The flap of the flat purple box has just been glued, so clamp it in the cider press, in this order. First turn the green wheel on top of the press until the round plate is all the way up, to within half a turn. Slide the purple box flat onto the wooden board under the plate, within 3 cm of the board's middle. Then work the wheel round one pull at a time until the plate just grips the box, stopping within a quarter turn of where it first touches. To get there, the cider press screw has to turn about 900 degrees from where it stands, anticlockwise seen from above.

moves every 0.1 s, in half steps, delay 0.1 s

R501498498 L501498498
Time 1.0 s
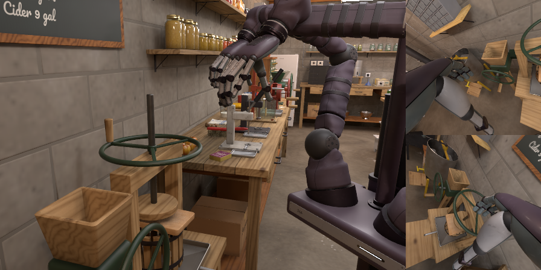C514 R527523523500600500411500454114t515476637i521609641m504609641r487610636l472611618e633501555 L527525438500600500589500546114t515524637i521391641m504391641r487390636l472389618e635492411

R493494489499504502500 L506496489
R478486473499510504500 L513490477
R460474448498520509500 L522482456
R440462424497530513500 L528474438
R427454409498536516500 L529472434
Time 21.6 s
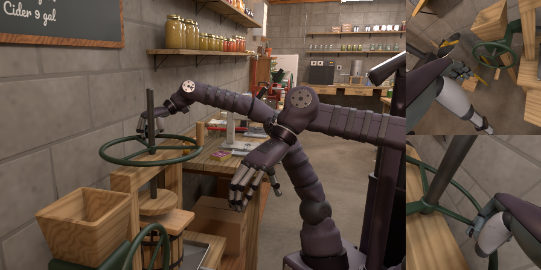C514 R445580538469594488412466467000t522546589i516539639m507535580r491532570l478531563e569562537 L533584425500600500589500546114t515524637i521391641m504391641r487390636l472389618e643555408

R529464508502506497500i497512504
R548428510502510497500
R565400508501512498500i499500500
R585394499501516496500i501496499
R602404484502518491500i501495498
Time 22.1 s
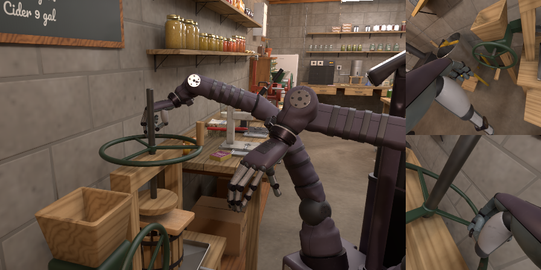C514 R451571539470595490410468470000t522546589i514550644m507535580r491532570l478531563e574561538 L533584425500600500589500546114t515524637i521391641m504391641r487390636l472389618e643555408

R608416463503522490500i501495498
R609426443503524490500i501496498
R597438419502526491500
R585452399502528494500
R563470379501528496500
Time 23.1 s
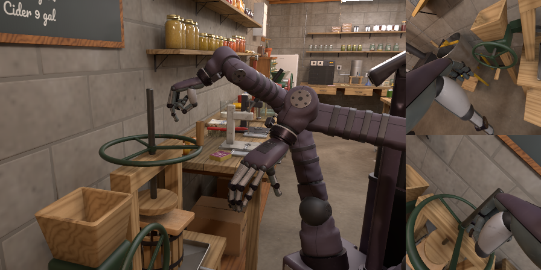C514 R478551506475597501403475504000t522546589i516543641m507535580r491532570l478531563e586557539 L533584425500600500589500546114t515524637i521391641m504391641r487390636l472389618e643555408

R401542416501528511500
R389550440503528515500
R383552471505526522500
R380554497506526525500
R383558525506524525500
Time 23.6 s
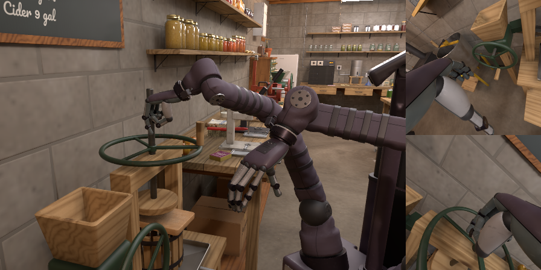C514 R460558490470595507407469522000t522546589i516543641m507535580r491532570l478531563e571559522 L533584425500600500589500546114t515524637i521391641m504391641r487390636l472389618e643555408

R395564542505522519500
R425576543501516506500
R458584528495510491500
R497572500494500485500
R530550475494492488500
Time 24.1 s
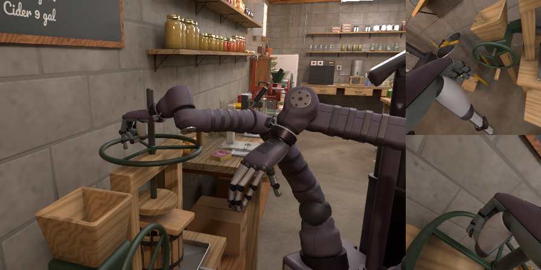C514 R437574496463592515415460535000t522546589i516543641m507535580r491532570l478531563e562564518 L533584425500600500589500546114t515524637i521391641m504391641r487390636l472389618e643555408

R565526457497486490500
R593508454497480490500
R616500467497478490500
R632498482496474489500i500495498
R642496510496474489500
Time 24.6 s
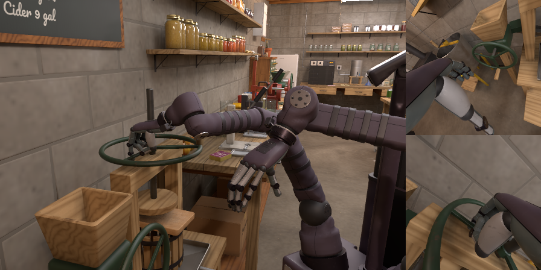C514 R447581490469594510410467529000t522546589i514554644m507535580r491532570l478531563e570560524 L533584425500600500589500546114t515524637i521391641m504391641r487390636l472389618e643555408

R640494539499472489500i501489496
R625496574499472492500i501488496
R608496598501474493500i501488496
R584496620499474494500i501488496
R559496636499474494500i502488495
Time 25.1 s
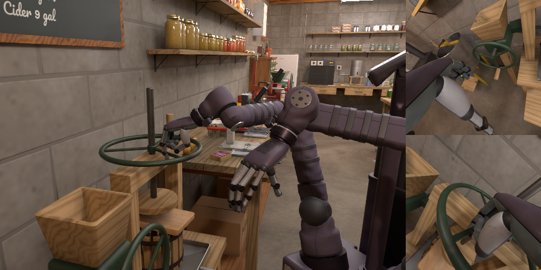C514 R475581496473596502404473510000t522546589i515548642m507535580r491532570l478531563e592558544 L533584425500600500589500546114t515524637i521391641m504391641r487390636l472389618e643555408

R524496644500474497500i502488495
R496498647500474500500
R461498643500474503500
R437500631500474503500i500497499
R426502607500478503500i499502501
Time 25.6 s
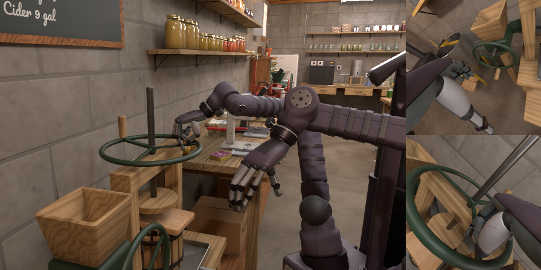C514 R480580523475597497404475491000t522546589i517533637m507535580r491532570l478531563e603561557 L533584425500600500589500546114t515524637i521391641m504391641r487390636l472389618e643555408

R431502578499482504500i499506503
R450500547i498508504
Ri498509504
Ri498509504
R498498506i498509504
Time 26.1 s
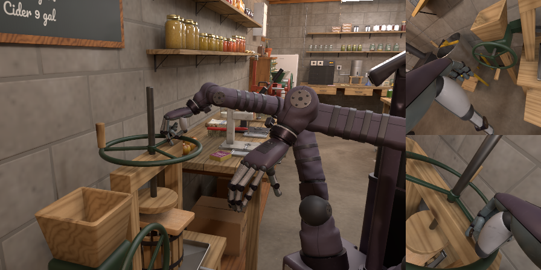C514 R469581537474596493406473480000t522546589i517534637m507535580r491532570l478531563e595561554 L533584425500600500589500546114t515524637i521391641m504391641r487390636l472389618e643555408

Ri498510504
Ri498510504
R506488499501502498500i498508503
R520472491501506498500i498508503
R536448477501510498500i498509503
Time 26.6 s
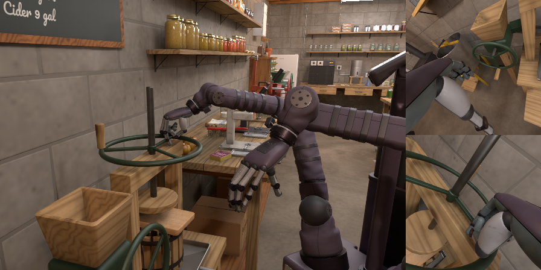C514 R468580538474596494406473480000t522546589i516539639m507535580r491532570l478531563e595561554 L533584425500600500589500546114t515524637i521391641m504391641r487390636l472389618e643555408

R547424463501512498500i500502500
R553424440501514498500i500498499
R554444410501520496500
R543472384501524496500
R527488366500528497500i500499500
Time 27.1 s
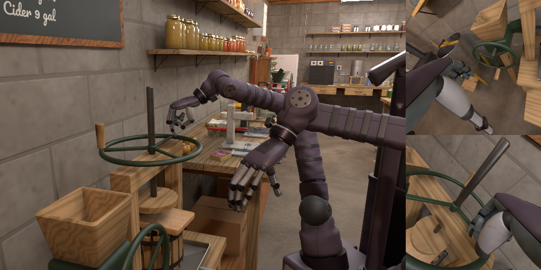C514 R476569529475597496404474488000t522546589i515544641m507535580r491532570l478531563e598560554 L533584425500600500589500546114t515524637i521391641m504391641r487390636l472389618e643555408

R505496361500528500500
R481500360500530503500
R456504368500528503500
R431508381501528506500
R428528407501524506500
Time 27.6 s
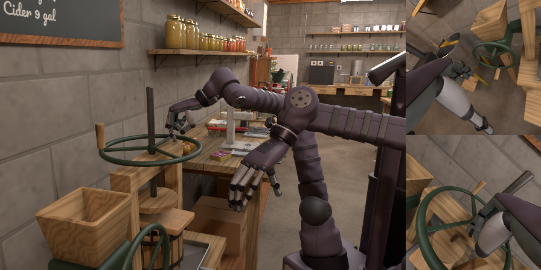C514 R476568501475597502404475508000t522546589i515543641m507535580r491532570l478531563e590557543 L533584425500600500589500546114t515524637i521391641m504391641r487390636l472389618e643555408

R444554438501516506500
R477568474
R514562501499498502500
R546542526498490499500
R568522549498484496500
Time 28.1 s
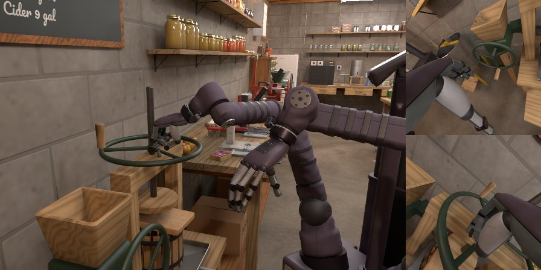C514 R466576489473596505406472518000t522546589i515543641m507535580r491532570l478531563e582557535 L533584425500600500589500546114t515524637i521391641m504391641r487390636l472389618e643555408

R577508574499480494500
R573502598499476494500e582516590
R560500627501476496500
R538500642500474497500i501496498 L503498502
R509500647500474500500i500496498
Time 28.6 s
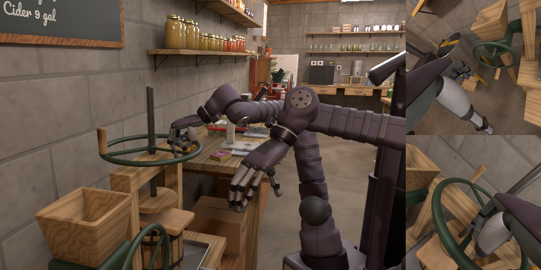C514 R480580503475597501403475504000t522546589i515544642m507535580r491532570l478531563e597559551 L533584424500600500589500546114t515524637i521391641m504391641r487390636l472389618e643555408

R478500643500474500500
R449500636500476503500
R422502622500476503500
R411502600499478504500i499502501
R410504575499480504500
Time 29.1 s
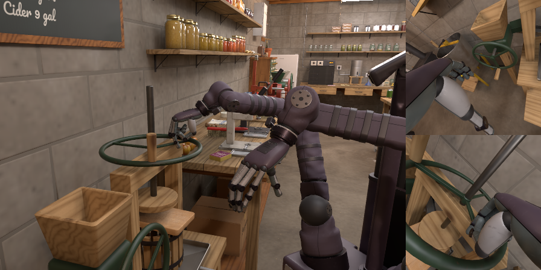C514 R476580530475597496404474486000t522546589i516538639m507535580r491532570l478531563e600562558 L533584425500600500589500546114t515524637i521391641m504391641r487390636l472389618e643555408

R430502547501486506500i499505502
R459496523
Ri499507503
R493496505i498508503 L503498500
Ri498509504
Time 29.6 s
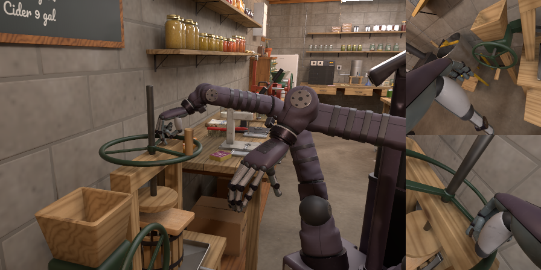C514 R463581539473596493407472476000t522546589i517537638m507535580r491532570l478531563e590560552 L533584425500600500589500546114t515524637i521391641m504391641r487390636l472389618e643555408

Ri498509504
Ri498510504
Ri498510503
R507488498500502500500
R523476493501504498500i498511504
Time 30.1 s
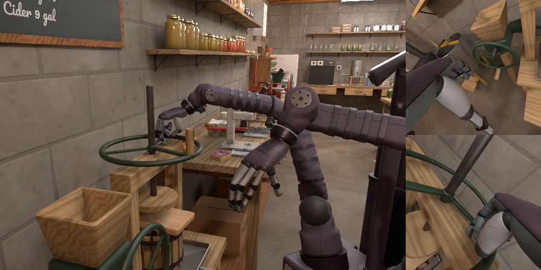C514 R463581540473596493407472476000t522546589i516540640m507535580r491532570l478531563e590560551 L533584425500600500589500546114t515524637i521391641m504391641r487390636l472389618e643555408

R530446491501506498500
R529414495501506498500i500499500
R528404512502510497500
R530418534508514493500i501495498
R535446559513522490500i501496498
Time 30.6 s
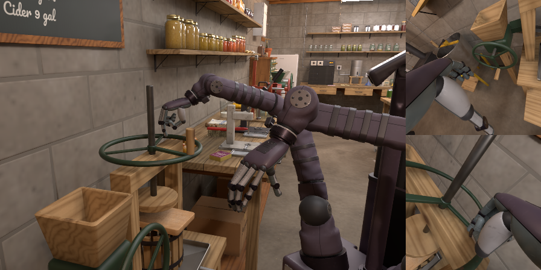C514 R467570539473596494406473480000t522546589i515547642m507535580r491532570l478531563e591560551 L533584425500600500589500546114t515524637i521391641m504391641r487390636l472389618e643555408

R539472579518528486500
R544492593522534485500
R544504599524536483500
R545516604524538483500e512506517
R548526607524536483500
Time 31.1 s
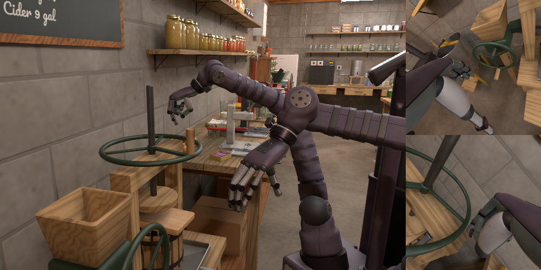C514 R475564556483598510401483496000t522546589i516543641m507535580r491532570l478531563e591560550 L533584425500600500589500546114t515524637i521391641m504391641r487390636l472389618e643555408

R548536610522536485500
R550546611522534485500
R548554610521532486500
R548560607520530488500
R547566606518528486500
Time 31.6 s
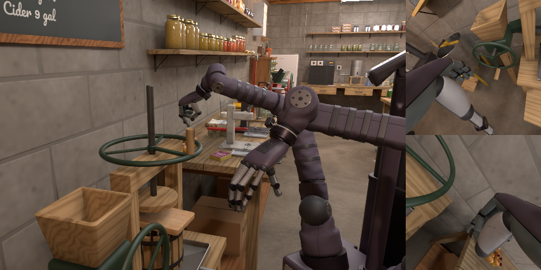C514 R486572580499596528402493520000t522546589i516543641m507535580r491532570l478531563e595561555 L533584425500600500589500546114t515524637i521391641m504391641r487390636l472389618e643555408

R548570604517526488500
R546572603517526488500
R548572604517526488500
R546572603517526488500
R546574603517526488500
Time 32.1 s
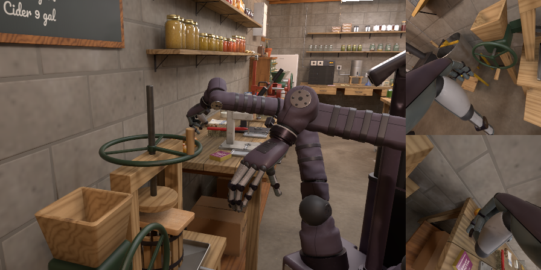C514 R496586602514591538408498538000t522546589i516543641m507535580r491532570l478531563e601562558 L533584425500600500589500546114t515524637i521391641m504391641r487390636l472389618e643555408

R546574603517526488500e502500501
R546574603517524488500e494500498
R546572603516524490500
R545570602516524490500
R542562589515522491500
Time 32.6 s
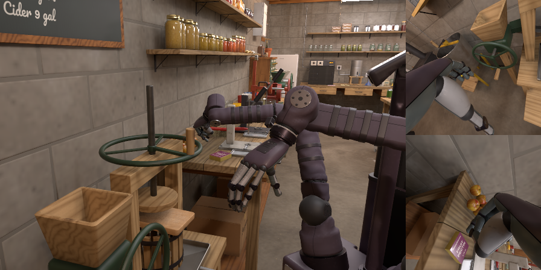C514 R506602624529585544416501554000t522546589i516543641m507535580r491532570l478531563e601562557 L533584425500600500589500546114t515524637i521391641m504391641r487390636l472389618e643555408

R533550572513518493500
R524532547509512495500
hold
hold
R503500502
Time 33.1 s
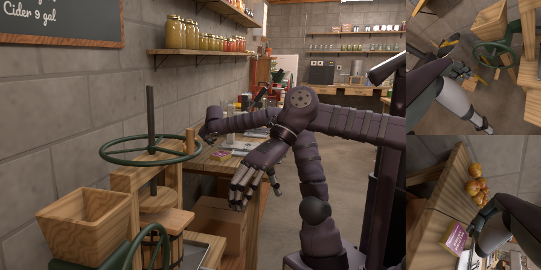C514 R512612638539579547423501564000t522546589i516543641m507535580r491532570l478531563e595561554 L533584425500600500589500546114t515524637i521391641m504391641r487390636l472389618e643555408

hold
hold
Ri500501500
Rt500500511i499512503m500500506
Rt498486537i498530505m499506526
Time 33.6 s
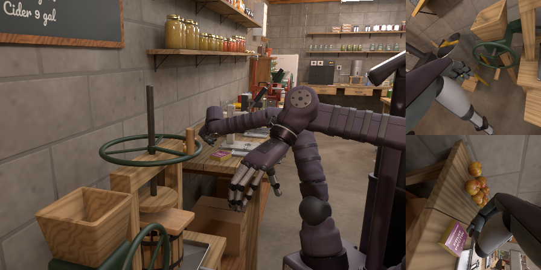C514 R513612639540579547423500564000t522546590i516544641m507535580r491532570l478531563e594561554 L533584425500600500589500546114t515524637i521391641m504391641r487390636l472389618e643555408

Rt495454549i505552502m497531550
Rt494433533i508552497m496562550
Rt496445510i507533496m499557529
Rt499474497i504515496m503535507
Rt500492497m503519500
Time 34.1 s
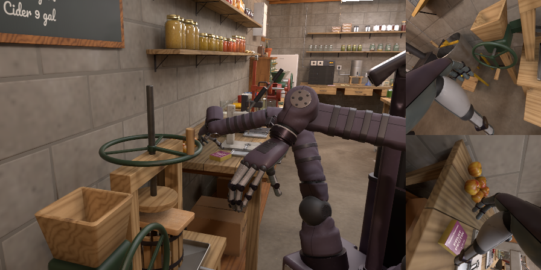C514 R512612639540579547423500564100t515483640i522605642m503590640r491532570l478531563e594561554 L533584425500600500589500546114t515524637i521391641m504391641r487390636l472389618e643555408

hold
Ri501500500
hold
hold
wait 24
R512508507t500512502i500490500m500490500
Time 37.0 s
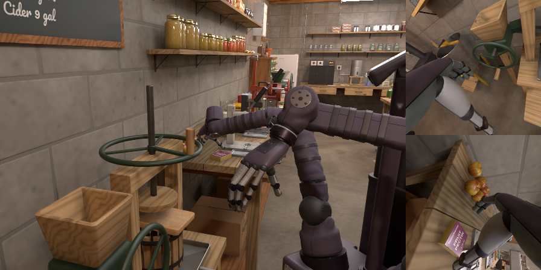C514 R512612639540579547423500564114t515475637i524609640m506609640r491532570l478531563e594561554 L533584425500600500589500546114t515524637i521391641m504391641r487390636l472389618e643555408

R522522517i500487500m500488500
R532546528i500495500m500494500
R535564530t499501501i500499500m500499500
R529572525t500507502i500496500m500496500r500500498l500501498
R519574515t500501500i500496500m500497500r500500499l500500499
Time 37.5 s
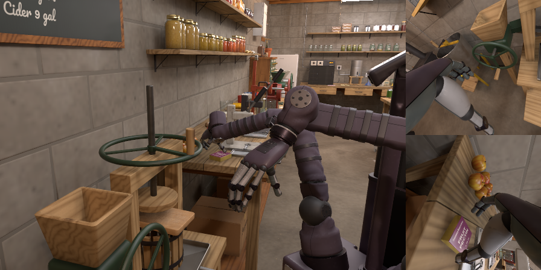C514 R517620643540579547423500564098t515486640i524599640m506599640r491532570l478531563e596561554 L533584425500600500589500546114t515524637i521391641m504391641r487390636l472389618e643555408

R509560505t500510502i499494501m500494500r500500499l500500499
R506544499t500497499i500501500m501500500r500500501l500500501
R504524498i500501500
hold
Ri501502500m500501500
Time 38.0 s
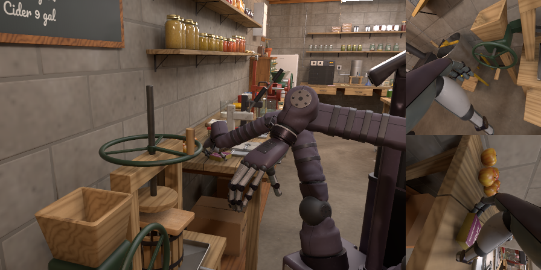C514 R519630644539579547423500564092t515489640i523595641m507596640r491532570l478532563e594561553 L533584425500600500589500546114t515524637i521391641m504391641r487390636l472389618e643555408

hold
R503502500498502499500
Ri502503500
hold
Ri503504500
Rt500506500i502495500m500495500
Ri501495500
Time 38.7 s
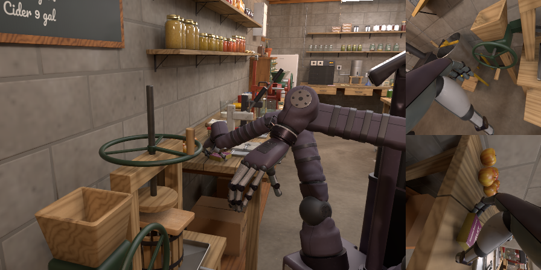C514 R518630644539579547424499565093t515488639i523595640m507596640r491532570l478532563e593561553 L533584425500600500589500546114t515524637i521391641m504391641r487390636l472389618e643555408

Rt500506500m500495500
R504502498498500499500t500505500i501494500m500495500
Rt500505500m500495500
Rt500505500m500495500
Rt500505500i501494501m500495500
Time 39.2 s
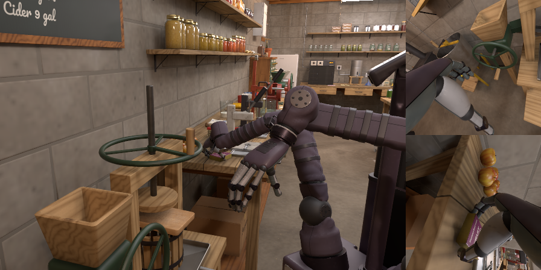C514 R518630645539579547424499564078t515497640i523592640m507588640r491532570l478532563e593561553 L533584425500600500589500546114t515524637i521391641m504391641r487390636l472389618e643555408

Rt500499500m499500500
Rt500499500m500501500
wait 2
Ri501495500
Rt500504500i501498500m500498500
Rt500508501i501496500m500496500r500500497l500500497
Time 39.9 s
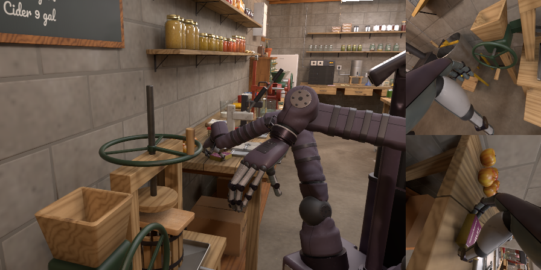C514 R518630645539579547423499564076t515498639i522590640m507587640r491532570l478532563e593561553 L533584425500600500589500546114t515524637i521391641m504391641r487390636l472389618e643555408

Rt500511500i501495500m500494499r500500496
Ri501494500l500500497
Ri501494500m500493499r500501496l500501497
Ri501494500m500492499l500501497
Rt500508500i501494500r500501497l500501497
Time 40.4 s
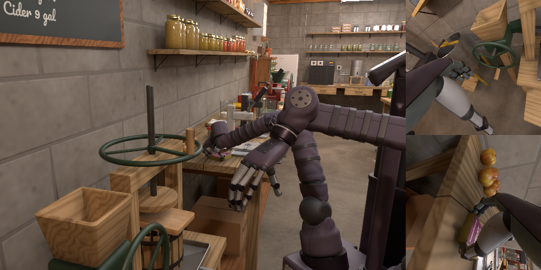C514 R518630645539579547423499564071t515502640i522588640m507587640r491533564l478532558e593561553 L533584425500600500589500546114t515524637i521391641m504391641r487390636l472389618e643555408

Ri501494500m500491499r500501497l500501497
hold
Rr500501497l500501497
R505498497
R506478489t500509500m500492499r500501497l499501498
R506454479498498499500
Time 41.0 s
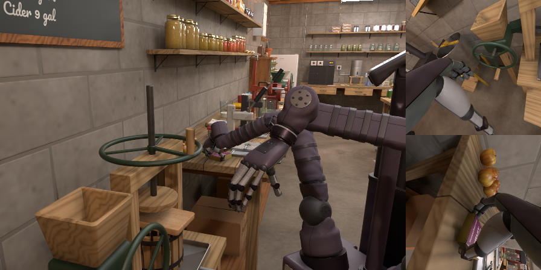C514 R518630645539579547424499564070t516502640i522587640m507586641r491535560l478534553e594561553 L533584425500600500589500546114t515524637i521391641m504391641r487390636l472389618e643555408

R508430455500490500500
R511420435500480500500e605516542
R515434417500470503500
R518456410500460503500
R520476406502454504500
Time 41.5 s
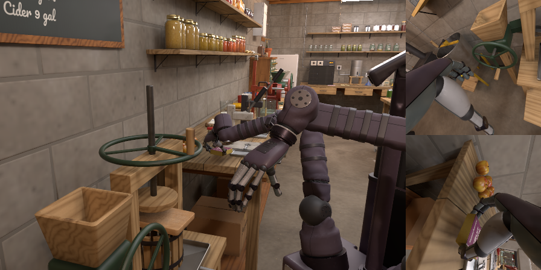C514 R519619635534579550418499557070t516501639i523586640m507586641r491535558l477535552e609563559 L533584425500600500589500546114t515524637i521391641m504391641r487390636l472389618e643556408

R522490405502452504500
R519496405502450504500
R519500405500450503500e596550527
R518500407500450503500
R518502407500450503500
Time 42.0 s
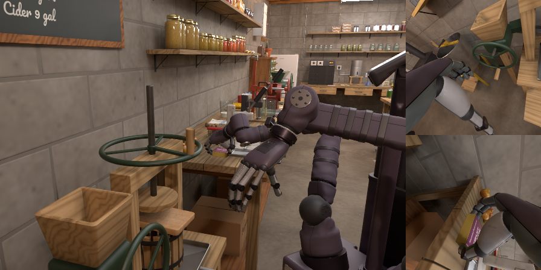C514 R521616619515579559405496530070t516501639i523586640m507586641r491535558l477535552e633571565 L533584425500600500589500546114t515524637i521391641m504391641r487390636l472389618e643555408

R519504408500450503500
R519502408499450504500
R518502410499450504500e562568528 L501500498
R518502410499450504500e554572532
R518504410500450503500e544572535
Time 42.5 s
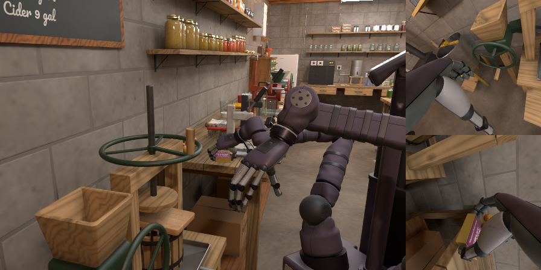C514 R524617598489579560401493491070t516501639i523586640m507586641r491535558l477535552e648583570 L533584425500600500589500546114t515524637i521391641m504391641r487390636l472389618e643555408

R518502410502450504500e535572536
R517502411502450504500e526574538
R515502413499450504500
R515504413499450504500
R515504413499450504500
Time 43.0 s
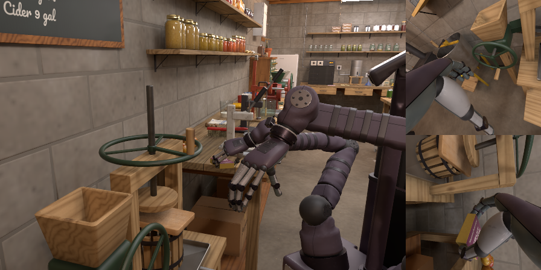C514 R526617580466577553410491456070t516501639i523586640m507586641r491535558l477535552e656598577 L533584425500600500589500546114t515524637i521391641m504391641r487390636l472389618e643555408

R514506412500450503500
R509508411500450503500e475568551
R507510411500450503500
R502514410500450503500e473538535
R498518409500450503500e500488497
